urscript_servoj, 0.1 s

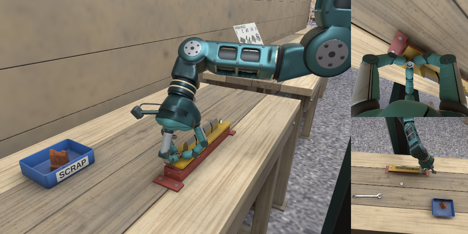R joints 7 -5 97 38 -82 103, 371 31 49, 0 -1 -100, -37 -93 1, 19, tips 0 -18 136, 16 9 136, -15 9 136. Torso joints 815. Base. Camera 301 563 389, 13 -91 -40, -99 -15 1
servoj([0.1220, -0.0887, 1.6949, 0.6689, -1.4375, 1.7924])
rq_move(222)
set_thumb([0.000, -0.018, 0.136])
set_index([0.016, 0.009, 0.136])
set_middle([-0.015, 0.009, 0.136])
set_torso([0.815])
set_base([0.000, 0.000, 0.0000])

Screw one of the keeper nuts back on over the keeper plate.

servoj([0.1311, 0.0068, 1.5886, 0.6901, -1.7226, 1.4384])
rq_move(255)
set_thumb([0.000, -0.013, 0.134])
set_index([0.010, 0.006, 0.133])
set_middle([-0.010, 0.006, 0.133])
set_base([0.000, 0.000, 0.0001])
